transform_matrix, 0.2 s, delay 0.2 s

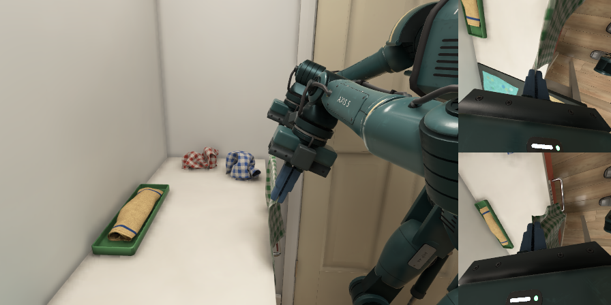R 423 -133 953, 38 -1 -92, -92 1 -39, 2. L 420 124 944, 38 1 -93, -93 1 -38, 2. Base. Camera 452 663 1208, 11 -94 -32, -99 -12 0
right matrix: -0.015 -0.923 0.385 0.423 -1.000 0.013 -0.007 -0.133 0.002 -0.385 -0.923 0.953; gripper: 0.002
left matrix: -0.003 -0.926 0.379 0.420 -1.000 0.007 0.008 0.124 -0.010 -0.379 -0.926 0.944; gripper: 0.002
base: 0.000 0.000 0.000

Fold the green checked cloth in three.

right matrix: -0.014 -0.916 0.402 0.471 -1.000 0.013 -0.005 -0.134 -0.001 -0.402 -0.916 0.949; gripper: 0.001
left matrix: -0.003 -0.918 0.396 0.468 -1.000 0.005 0.003 0.125 -0.005 -0.396 -0.918 0.939; gripper: 0.000
